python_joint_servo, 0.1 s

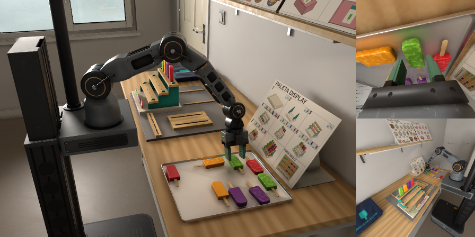R joints 16 59 84 -25 35 94, 555 -190 44, -1 -25 -97, 100 0 -1, 48. Torso joints 579. Base. Camera 67 -1210 775, 21 87 -45, 97 -25 -1
arm.servo_j([0.280, 1.028, 1.475, -0.438, 0.618, 1.642])
arm.gripper.move(0.048)
torso.move(0.579)
base.move(0.000, 0.000, 0.000)

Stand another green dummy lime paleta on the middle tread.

arm.servo_j([0.277, 1.035, 1.474, -0.441, 0.612, 1.650])
